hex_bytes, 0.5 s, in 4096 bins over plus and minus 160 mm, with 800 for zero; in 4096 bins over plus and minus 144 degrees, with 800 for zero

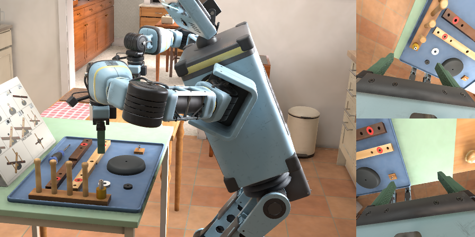R -155 557 1984, 0 100 0, 10 0 100, 110. L -211 552 1412, -1 100 0, -16 0 99, 109. Base. Camera 759, 1 32 95, 100 -4 0

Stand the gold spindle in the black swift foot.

8008008008008008000008077DDBC0800800800861800800800
